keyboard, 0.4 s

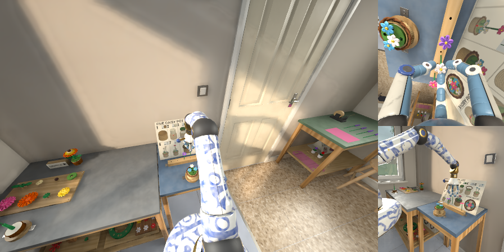R 11 672 645, 0 100 0, 2 0 100, 23, tips 0 -20 146, 17 9 146, -17 9 146. Base. Camera 810, 0 59 81, 100 0 0

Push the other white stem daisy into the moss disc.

> d4 r28 s35 x15
